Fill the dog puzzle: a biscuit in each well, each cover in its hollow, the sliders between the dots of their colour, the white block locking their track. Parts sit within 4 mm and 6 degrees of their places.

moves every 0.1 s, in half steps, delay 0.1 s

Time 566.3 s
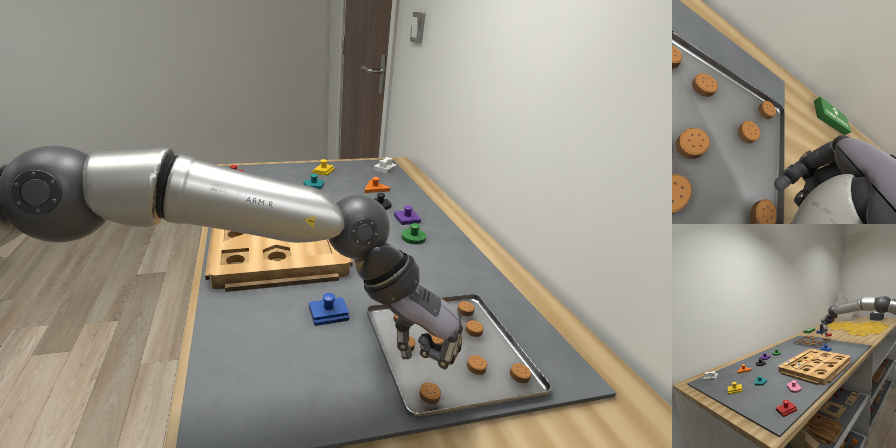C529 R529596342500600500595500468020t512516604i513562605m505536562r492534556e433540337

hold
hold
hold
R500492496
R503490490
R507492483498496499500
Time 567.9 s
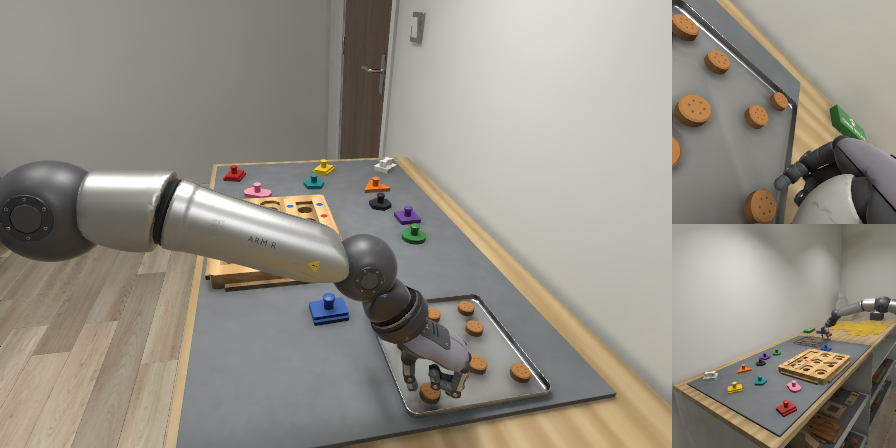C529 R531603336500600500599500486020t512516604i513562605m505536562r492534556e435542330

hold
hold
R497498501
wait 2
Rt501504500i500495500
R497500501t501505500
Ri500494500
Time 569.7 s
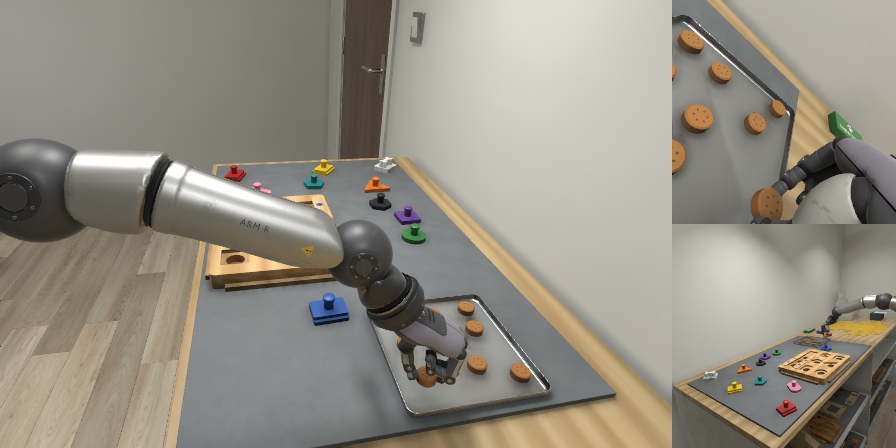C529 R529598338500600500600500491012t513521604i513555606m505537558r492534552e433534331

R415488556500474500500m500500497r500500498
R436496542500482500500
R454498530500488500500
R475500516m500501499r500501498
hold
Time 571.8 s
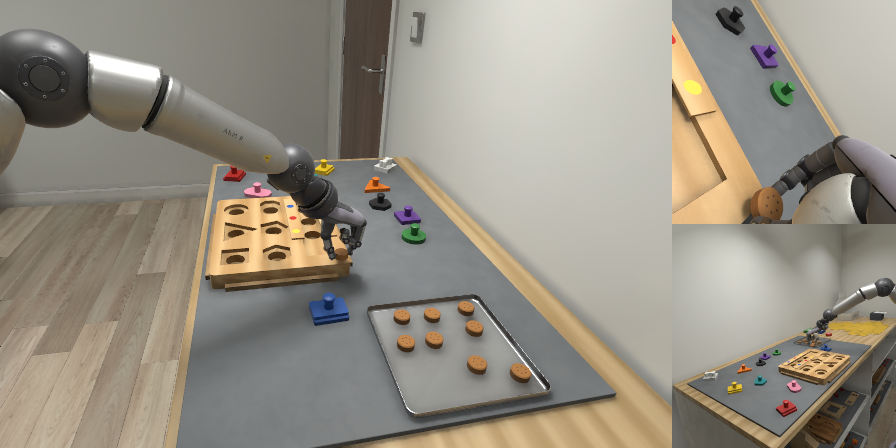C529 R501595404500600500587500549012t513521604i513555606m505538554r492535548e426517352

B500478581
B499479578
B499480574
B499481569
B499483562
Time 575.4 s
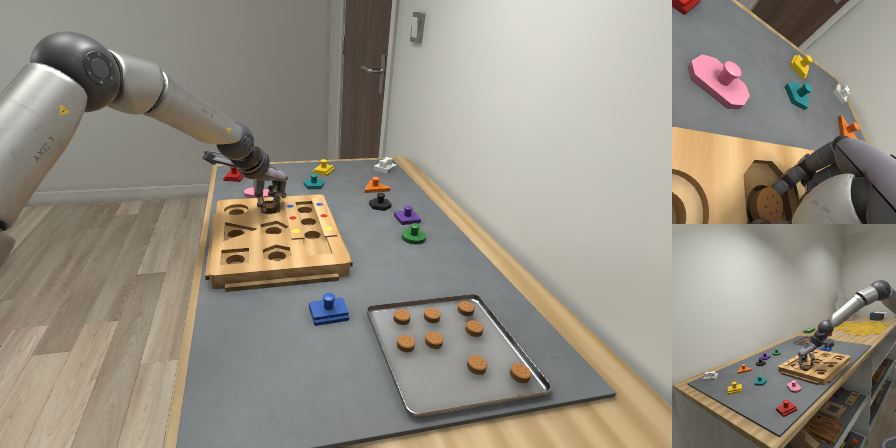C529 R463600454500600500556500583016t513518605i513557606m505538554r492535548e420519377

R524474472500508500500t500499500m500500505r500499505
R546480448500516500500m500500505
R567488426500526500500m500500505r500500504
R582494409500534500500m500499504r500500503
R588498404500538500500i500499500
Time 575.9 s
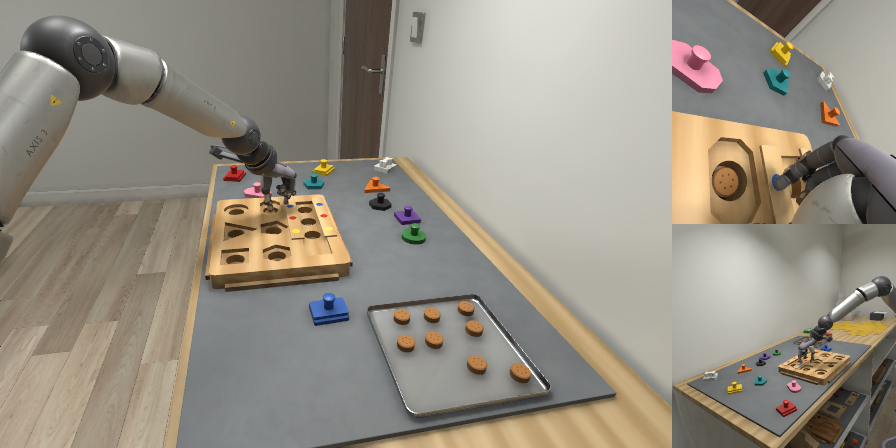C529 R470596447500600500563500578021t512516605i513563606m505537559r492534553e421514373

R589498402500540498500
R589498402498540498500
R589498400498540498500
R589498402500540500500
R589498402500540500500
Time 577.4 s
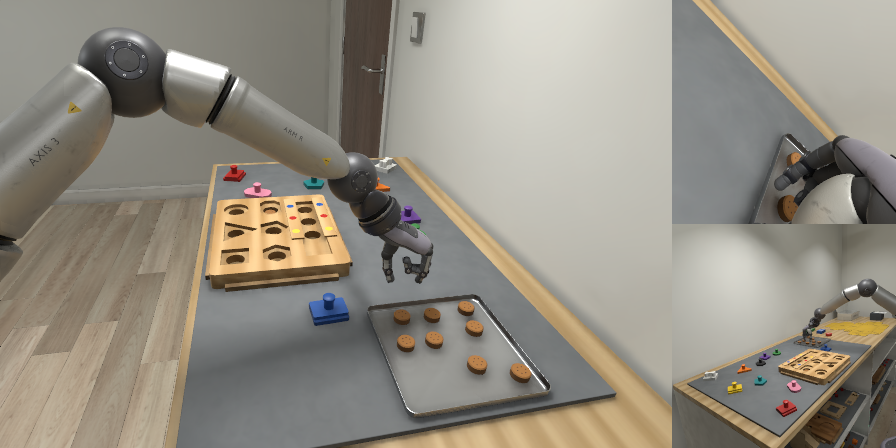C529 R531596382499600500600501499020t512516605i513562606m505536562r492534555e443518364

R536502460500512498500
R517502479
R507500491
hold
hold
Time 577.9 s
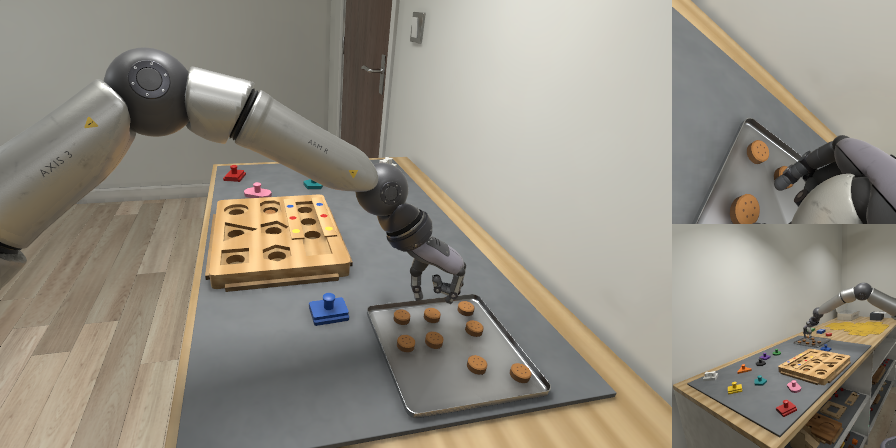C529 R539596373500600500599500489020t512516605i513562606m505536562r492534555e448521362

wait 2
R498504500
R498512500
R500522500
R500528500
R500528500
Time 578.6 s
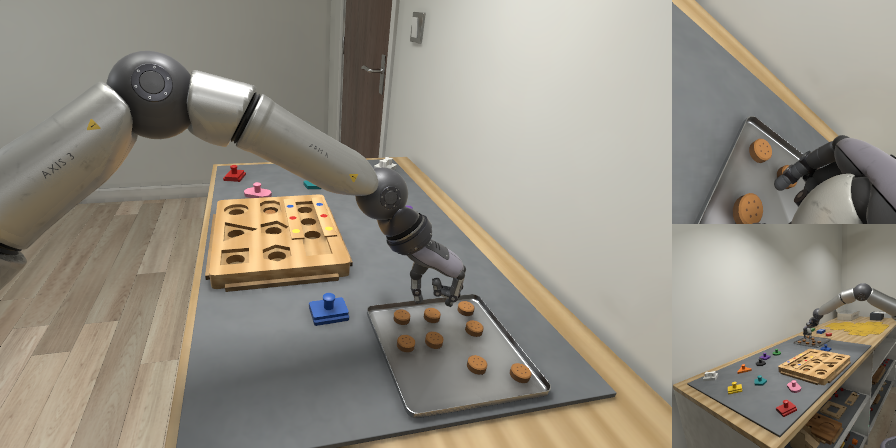C529 R539598373500600500599500489020t512516605i513562606m505536562r492534555e449522362

R498524500
R498516500
R496512501
R498506500
hold
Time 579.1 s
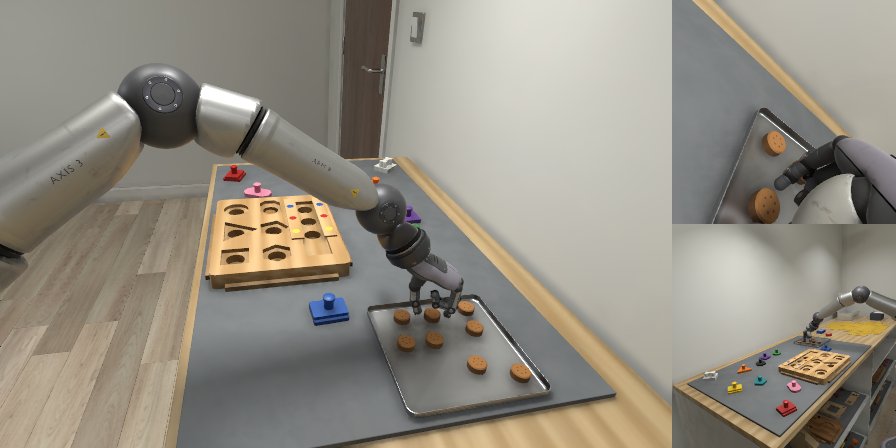C529 R539604373500600500599500489020t512516605i513562606m505536562r492534555e450525363

hold
hold
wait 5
Re508492485
Re514486471
Re518482465
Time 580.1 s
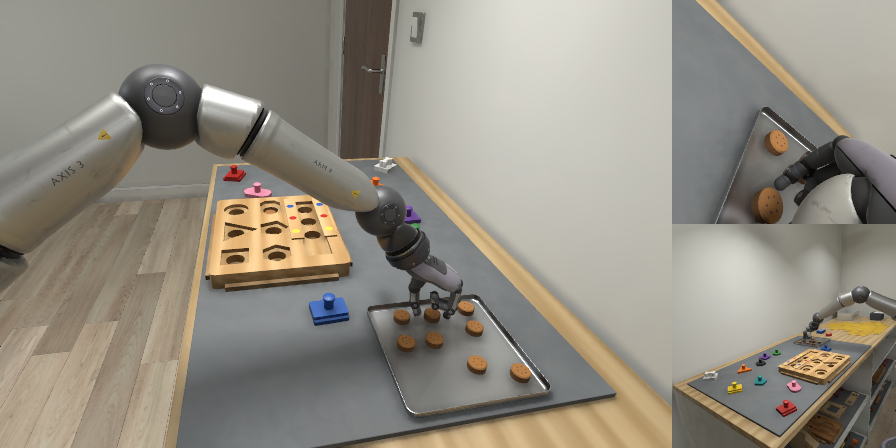C529 R539604373500600500599500489020t512516605i513562606m505536562r492534555e450525362

Re518484465
Re518486465
Re518490463
Re520492460
Re521494458
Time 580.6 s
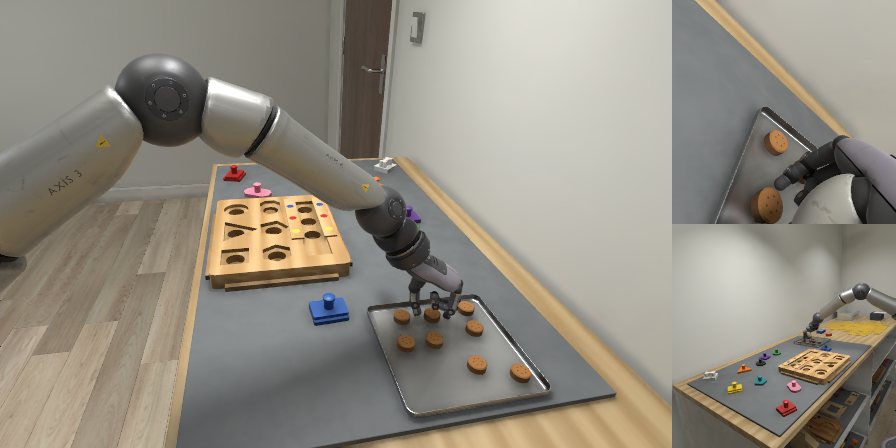C529 R539604373500600500599500489020t512516605i513562606m505536562r492534555e454522354

Re523494454
Re524498451
Rt500505500i500494500e524500451
Ri500493500
R498500500t500505500i500493500
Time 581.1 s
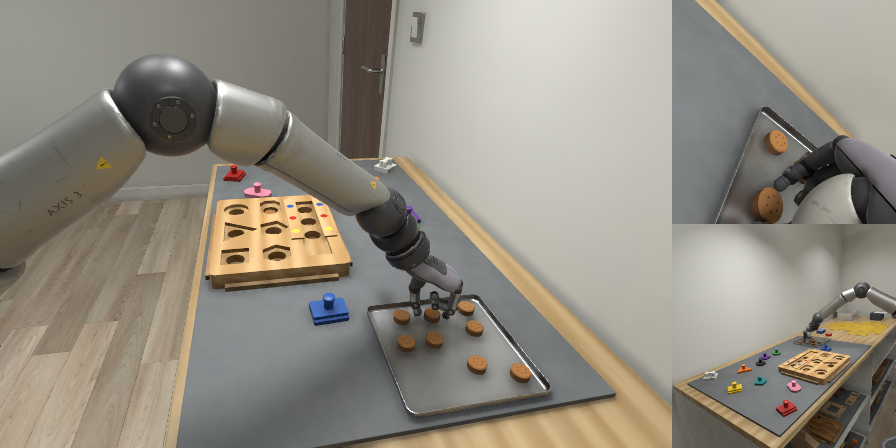C529 R539604373500600500599500489017t513518605i513559606m505536562r492534555e459521345

Rt500505500i500493500
Rt500502500i500496499
Rt501506498i501492497m500500499r500500499
Rt500508498i501492497m500500497r500500497
R498492498t500510498i501491498
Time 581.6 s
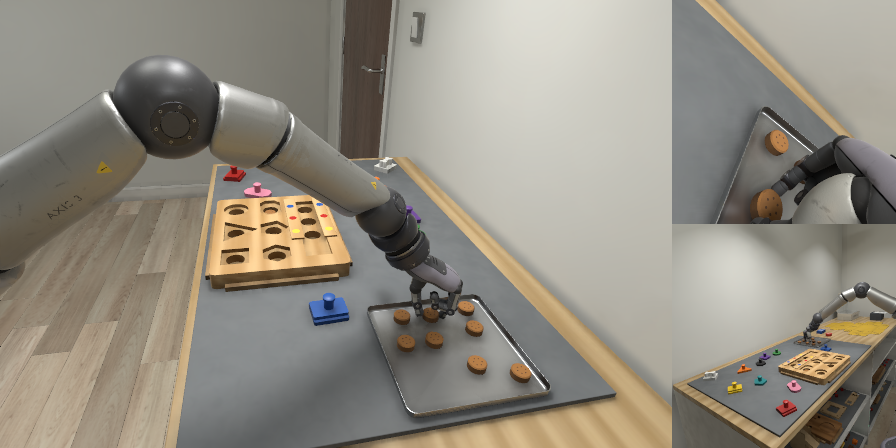C529 R539604373500600500599500489012t513520605i513554605m505536561r492534555e460521343

R498482498m500500497
R496466501t501509498m500500497r500500498
R489456508r500500498
R464454526e476470500
R437460549m500500498r500500498e462462516
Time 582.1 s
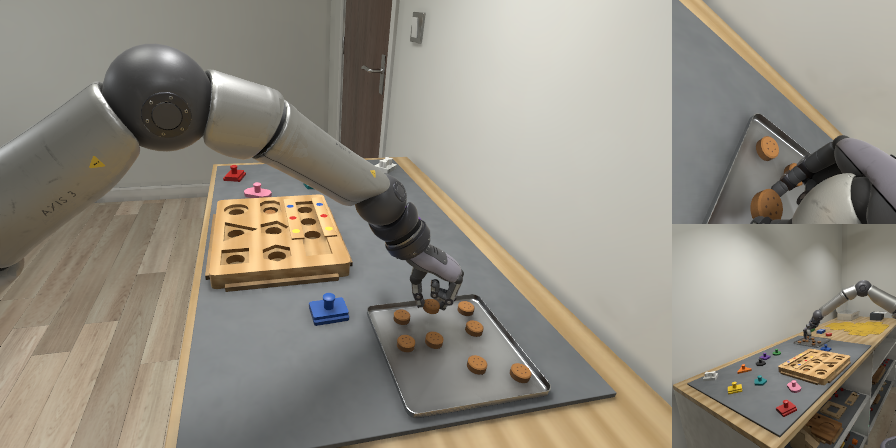C529 R538599374500600500599500489012t513521605i512555606m505537557r492534551e459518342

R414472567
R403484577
R398496580m500501498r500501499
R398500582
R396500582e441486548
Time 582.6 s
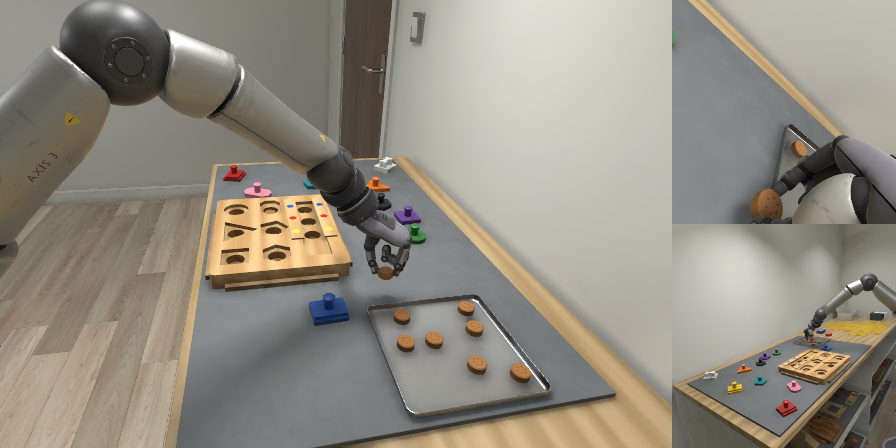C529 R519595389501600500599499489012t513521604i512555606m506537554r492535549e447510350

R396498580
R396496580
R398496580
R398498582
R398498582e449506537
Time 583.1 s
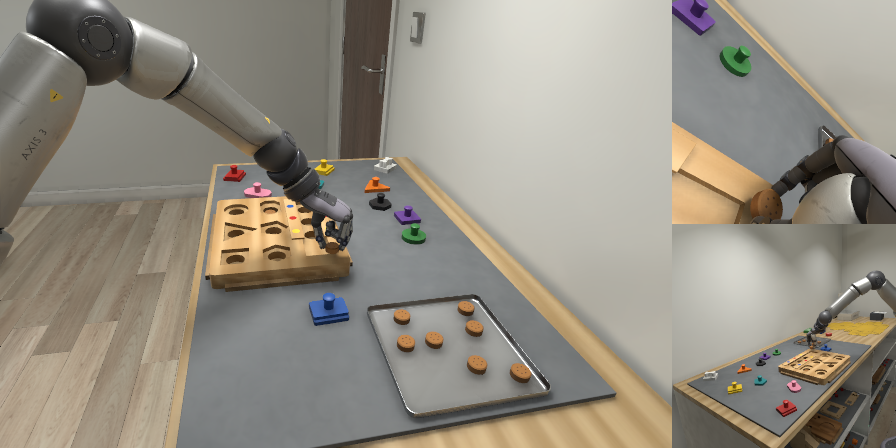C529 R497595407501600500599499489012t513521604i512555606m506538554r492535549e434508361

R396498582
R398496580
R405498573
R417498562
R439498549
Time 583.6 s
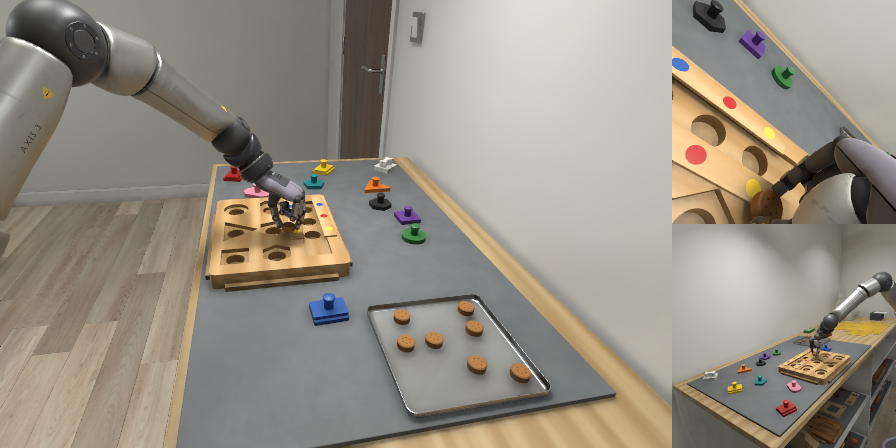C529 R475595425501600500599499489012t513521604i512555606m506538554r492535549e422510369

R457498534
R476500516500500502500
R489498506
hold
hold
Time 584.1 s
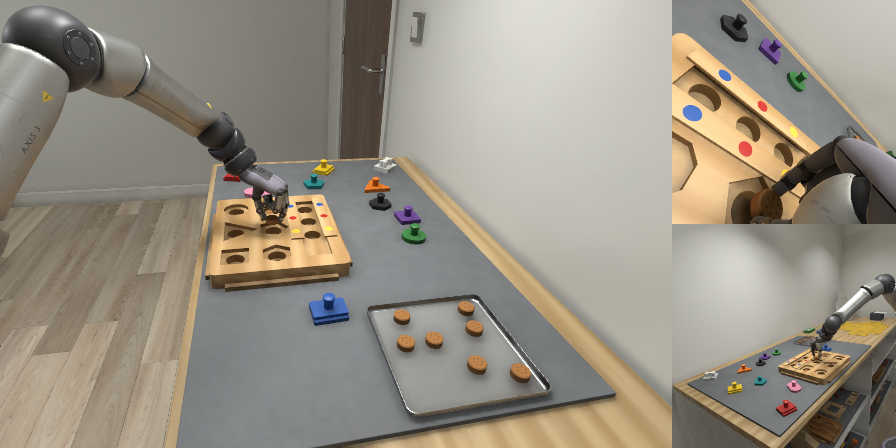C529 R468595431500600500599500489012t513521604i512555606m506538554r492535549e418513373

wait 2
R500508500
R500520500
R500524500
R498522498t500508498r500501499e505510507
R498516498e505508505
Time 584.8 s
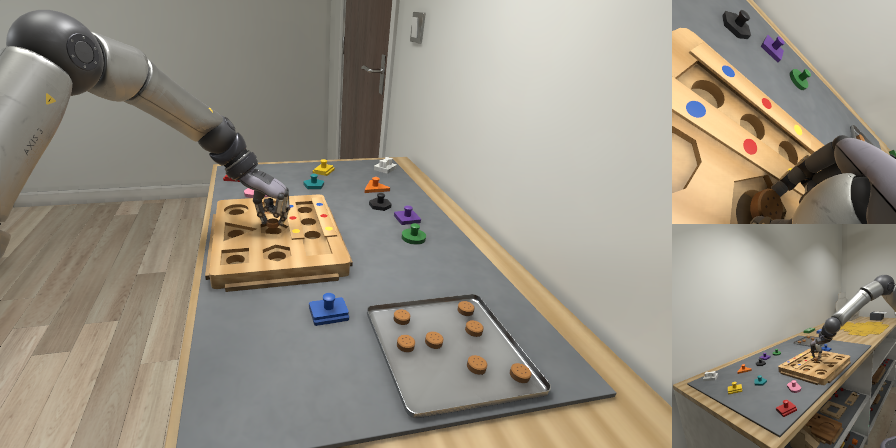C529 R468597431500600500599500489012t513521604i512555606m506538554r492535549e418514374

R498512498e505506503
Re501504504
R498502500
hold
hold
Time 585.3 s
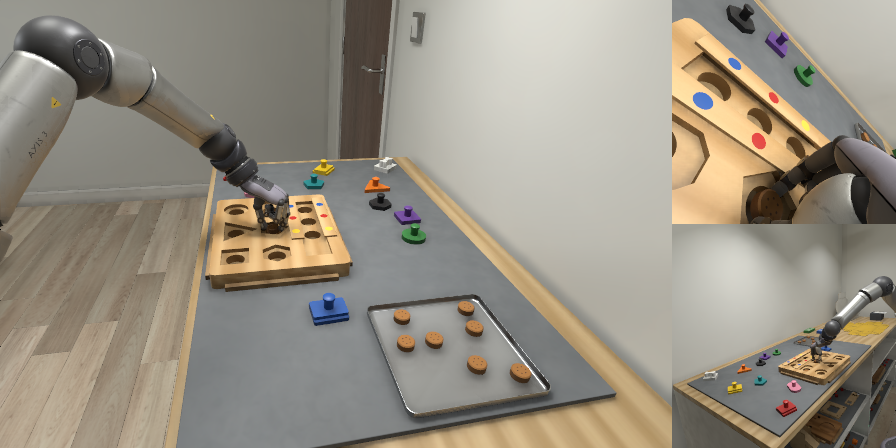C529 R468600431500600500599500489012t512521604i512555606m506538554r492536548e418515374

Rt500504499i501495499
R498496498t500501500i500499500
Rt500499500i500502500
R500494498t500497500i500503500
R500490498t500496500i500504500
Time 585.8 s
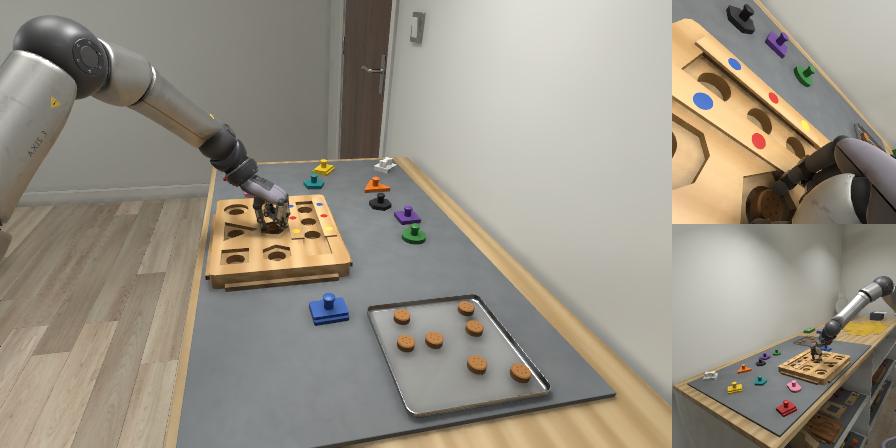C529 R468600431500600500599500489015t512520605i512556606m506538554r492536548e418515374

R500482498t500494500i500507500m500500502r500499502
R507476491t500498500i500505499m500499505r500499504
R517474479500502498500m500500505r500499505
R541480457500504498500m500500505r500499505
R560488435m500500504
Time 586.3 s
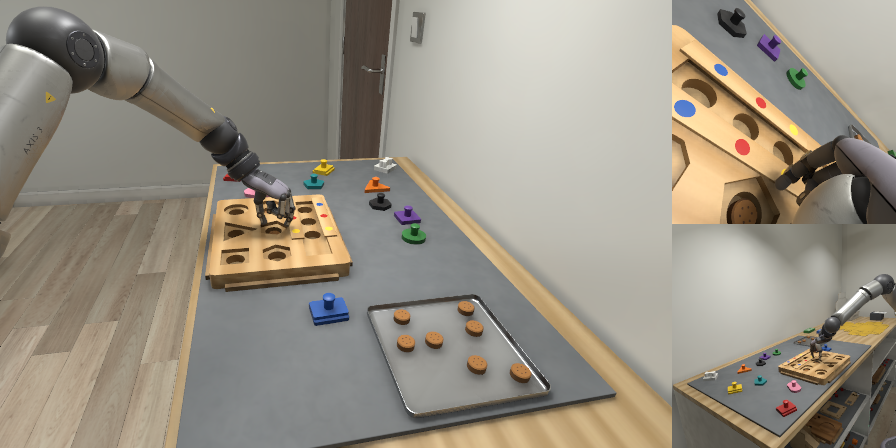C529 R470596429500600500599500488022t512516604i513563605m506537558r492535552e419513373

R578494420500506500500r500499502e540476463
R583498413500508500500e546478460
R587498411500508500500r500500501
R586498409500508500500i500499500
R587498411500508500500m500500501
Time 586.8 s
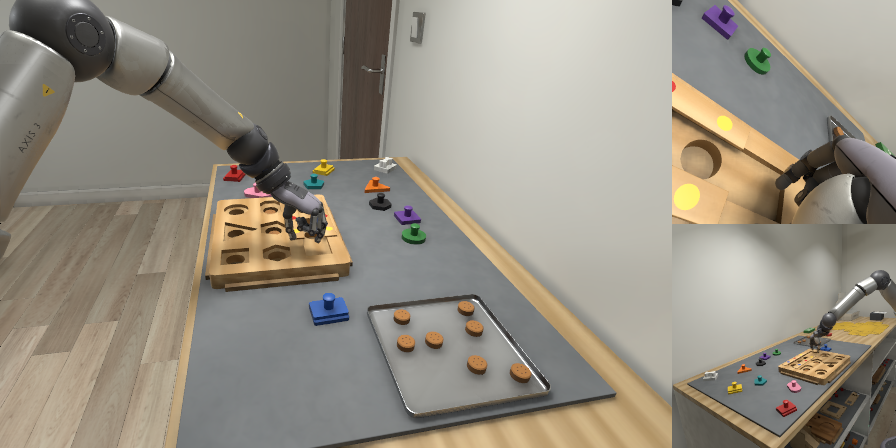C529 R488595411500600500599500483021t512516604i512563605m506537562r492534555e426508365

R587498411500508500500
R587498411500508498500
R586498409500508498500e550500457
R586498409500508498500
R587498411500508500500
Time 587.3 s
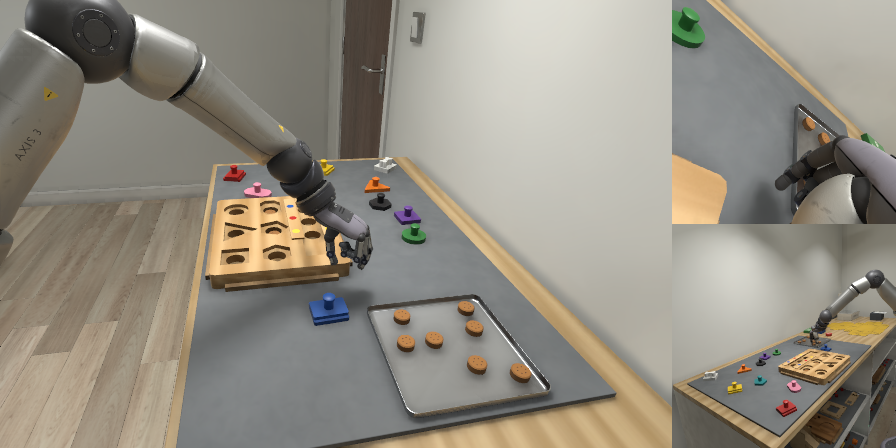C529 R507595391500600500597500477021t512516604i513562605m506537563r492534555e436507357

R587498413500508500500
R580502418500506500500
R564516433500506498500
R543530454
R520536476
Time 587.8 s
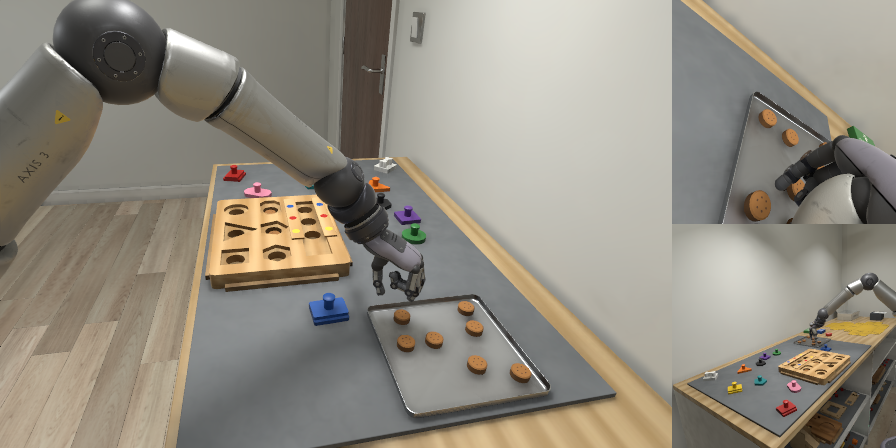C529 R525597373500600500596500472021t512516604i513562605m506537563r492534555e448510347

R507532491
R500526498e511514506
R498518500
R498510500
hold
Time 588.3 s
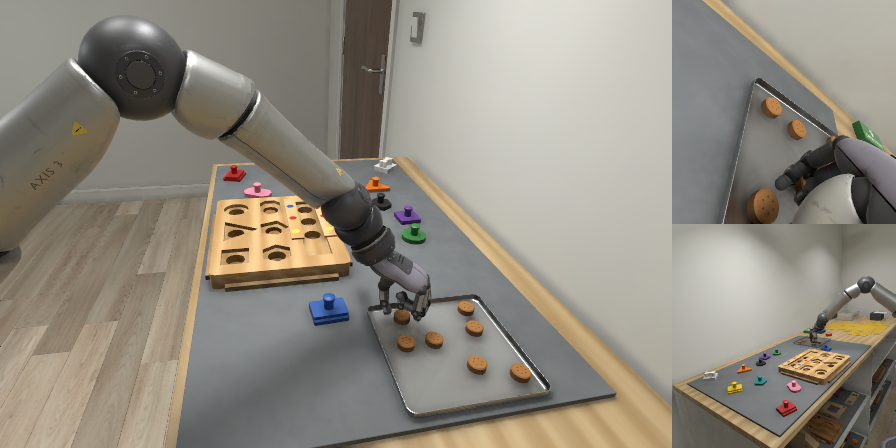C529 R527604371500600500596500472021t512516604i513562605m506537563r492534555e451513349

hold
hold
R498500500t500505500i500496500
R498502500
R498502500t500505500i500496500
R498502500t500504500i500496500
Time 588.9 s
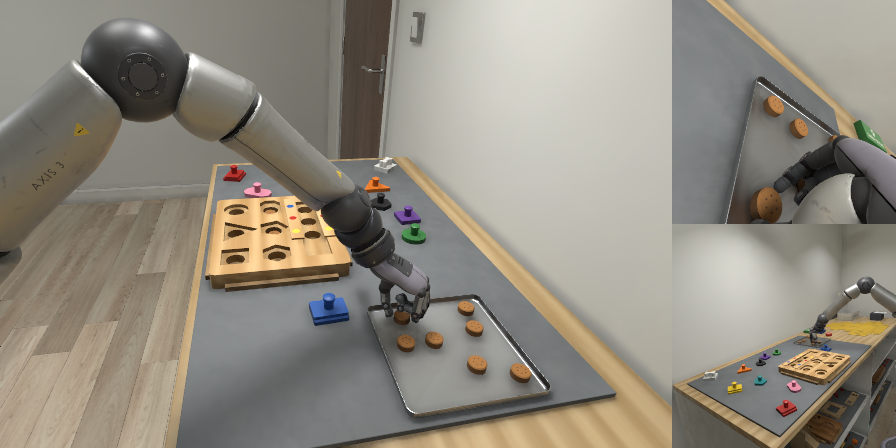C529 R527604371500600500596500472015t512520604i513559605m506537563r492534555e451514349

Rt500504500i500496500
R498498500t501500500i501500500
R498492500t501504499i501496499m500500499r500500499
R498484500t501507498i501494498m500500497r500500497
R496470501
R488458504i500494499m500500497
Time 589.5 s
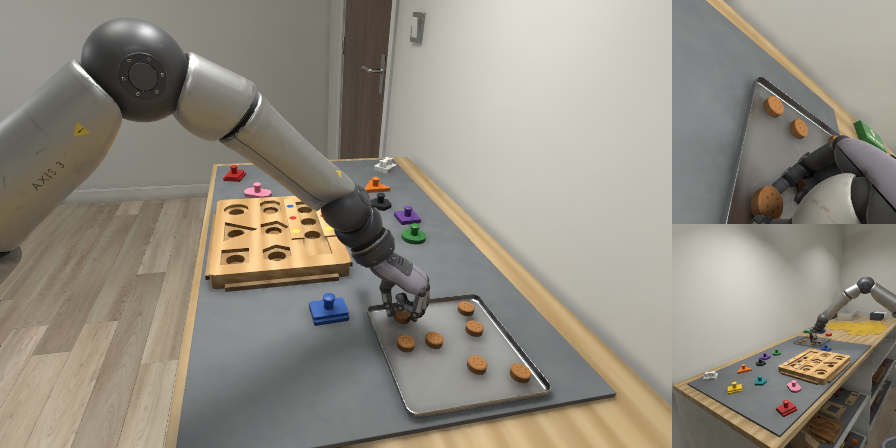C529 R527604372500600500596500472012t513522604i513557605m506537561r492534554e451514349

R467452520m500500497r500500498
R439456538t500506499r500500498
R416470555i501493499m500500497r500500498
R401484563e438474532
R396494568m500500497r500501498
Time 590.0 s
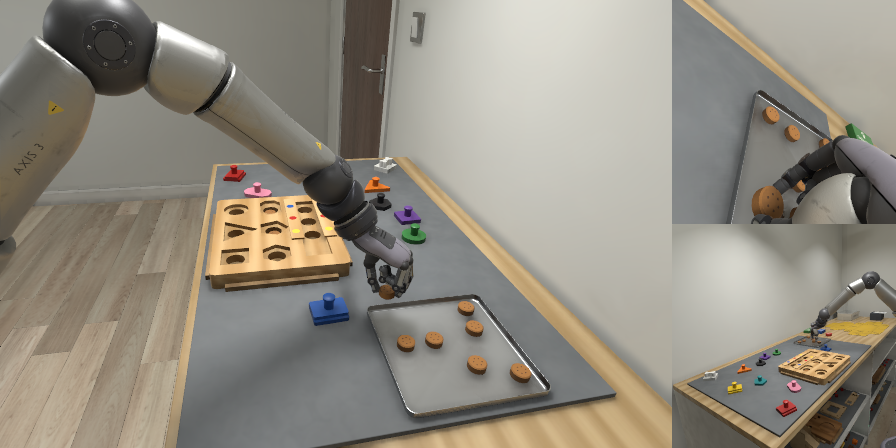C529 R518595377501600500596500472012t513523604i513557605m506537557r492534551e444507350

R394498568
R392498571
R392498571
R392498569e444494528
R395498566
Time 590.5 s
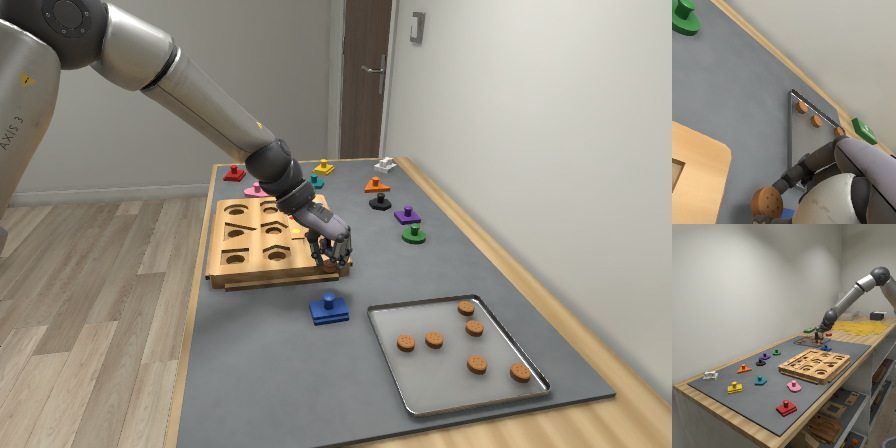C529 R495595393501600500596499472012t513522604i513556605m506537554r492535549e428504359

R405498560500500502500
R418498554
R438498541
R456498528
R476498514
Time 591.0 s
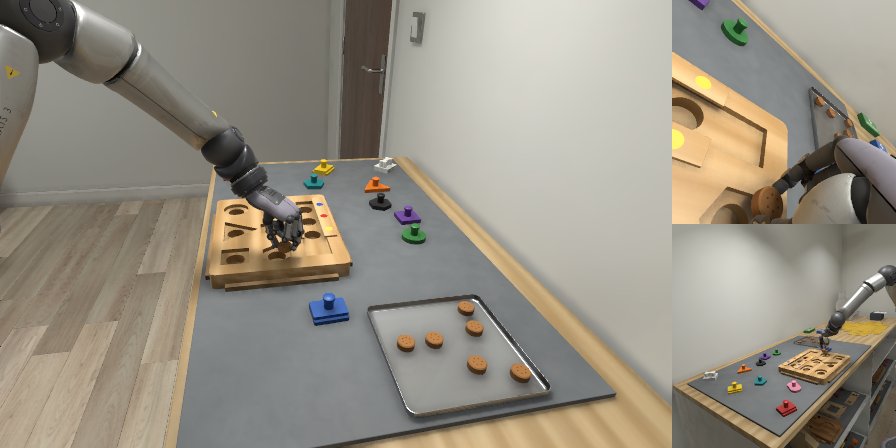C529 R475595406500600500596500472012t513522604i513556605m506537554r492535549e418504364

R489498506
hold
hold
R500510500
R500520498
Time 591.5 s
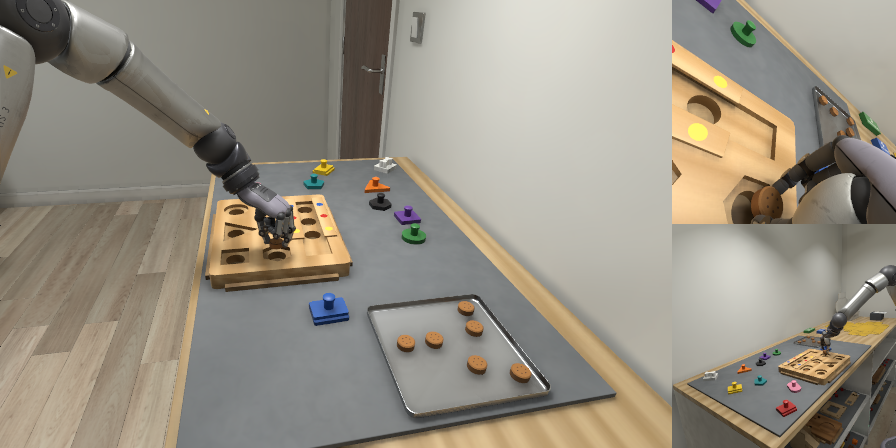C529 R473595407500600500596500472012t513522604i513556605m506537554r492535549e416504364

R500524498
R498522498
R498518500
R498512500
R498506500
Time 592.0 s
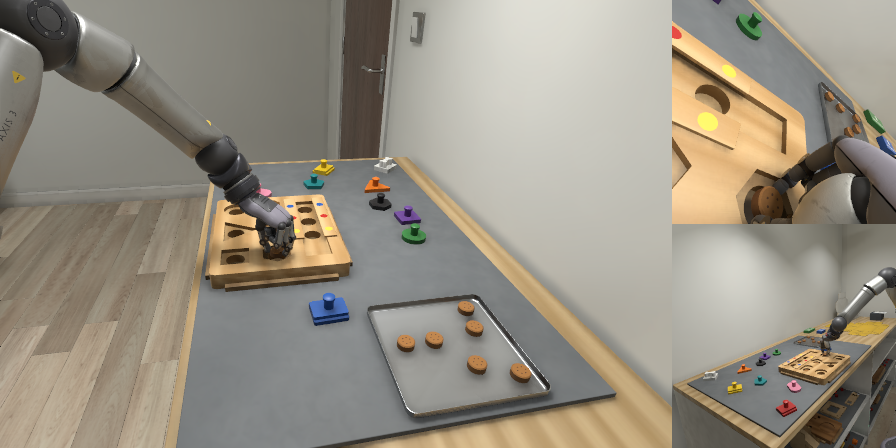C529 R473600407500600500596500472012t513522604i513556605m506537554r492535549e416506367

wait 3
Rt500503499i500497499
R498496500t500499500i500499500
Rt500498500i500502500
R498494500t500498500i500503500
R500488498t500497500i500504500
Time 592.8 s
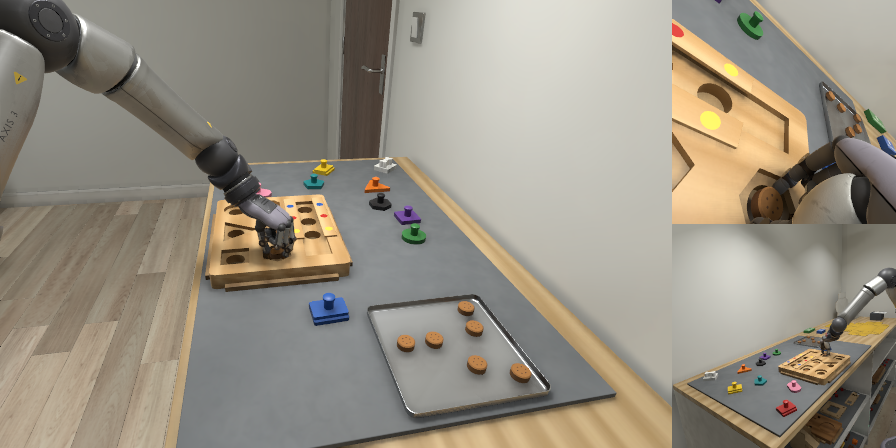C529 R473600408500600500596500472014t512520604i513558605m506537554r492535549e416507367

R502482498t500496500i500504500
R508474488m500500504r500499503
R521472478500502500500m500500505r500499505e514484475
R545478454500504500500m500500505e527484469
R570488434500506500500m500500504r500500503e539486467
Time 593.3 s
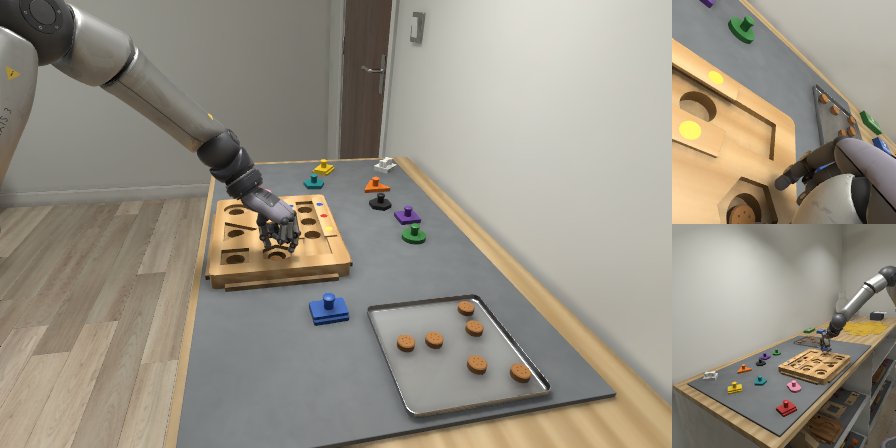C529 R475596405500600500596500471020t512517604i513562605m506537558r492534553e417505365

R588494417500506500500m500500503r500500502e545490468
R593496412500506500500e551492467
R594498409500506498500e553496467
R594498409500508498500m499500501
R594500409500508498500
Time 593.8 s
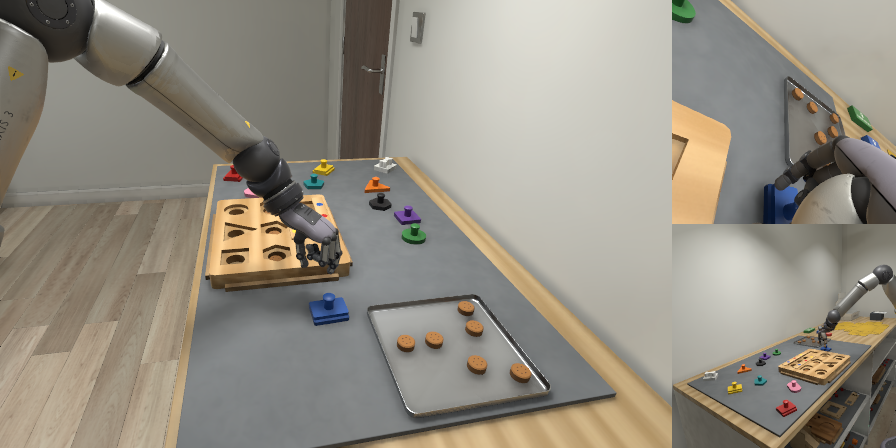C529 R495595387500600500594500467020t512516604i513562605m506537562r492534555e427502357

R594498409500508500500m500500501
R594498409500508500500
R593498412e563514451
R586500417500506498500e559518454
R575502427500506498500e552520459
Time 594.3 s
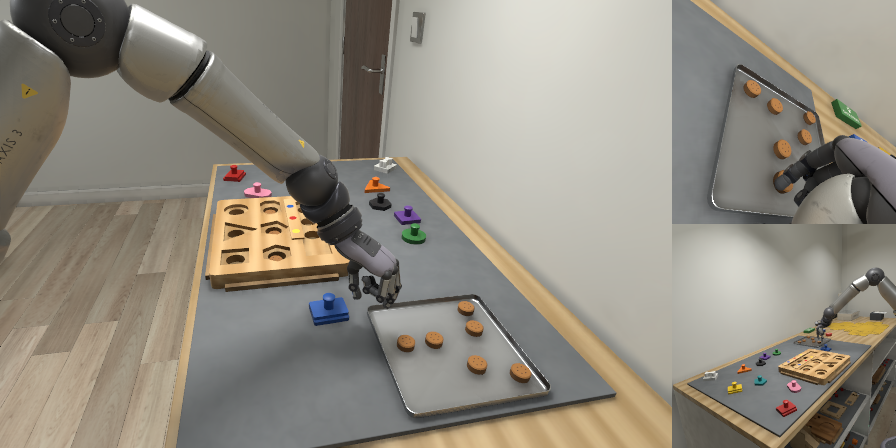C529 R516595367499600500592501462020t512516604i513562605m505537563r492534555e440504348

R556504446e540518471
R537506466
R517504483
hold
hold
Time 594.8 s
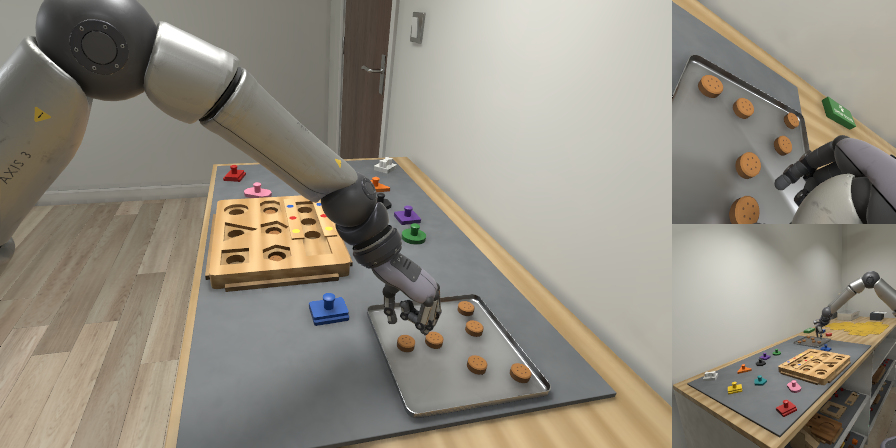C529 R527596357500600501591500459020t512516604i513562605m505537563r492534555e449507342

hold
R498506500
R498514500
R498522500498500500500
R496528501
R496526501
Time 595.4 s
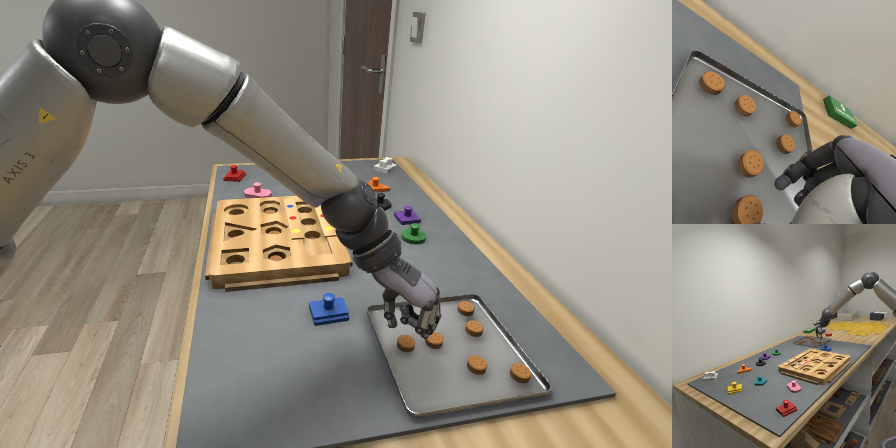C529 R527599357500600500591500459020t512516604i513562605m505537563r492534555e450509343

R498524500
R498516500
R498512500
R498506500
hold
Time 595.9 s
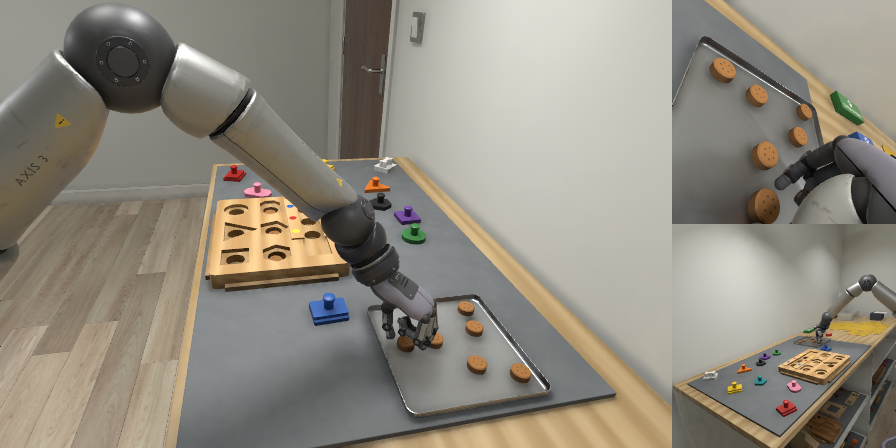C529 R526604357500600500591500459020t512516604i513562605m505537563r492534555e451511346

hold
hold
R498500498t500505500i500495500
R498502498
Rt500505500i500495500
R498500500t500504500i500494500
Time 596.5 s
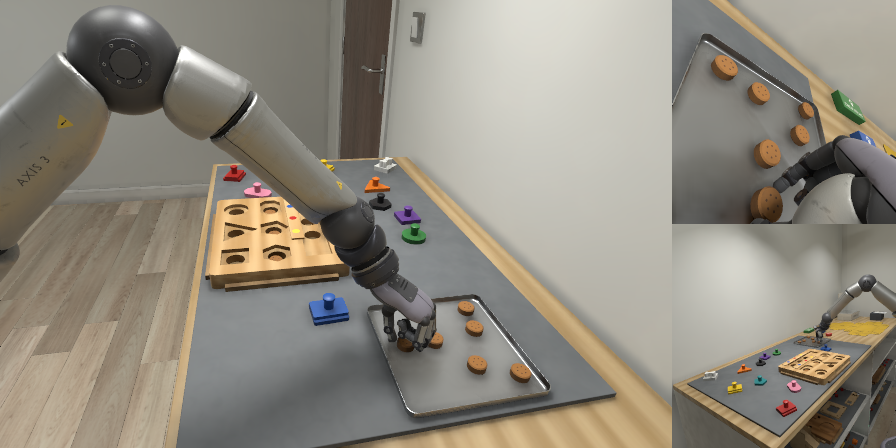C529 R526605357500600500591500459015t512520604i513558605m505537563r492534555e451512346

R498500500t500504500i500494500
R498498500t500502499i500497499
R498492500t501507498i501493498m500500498r500500498
R498482500m500500497
R494464503t501508498i501493498r500500497
R485450507m500500497
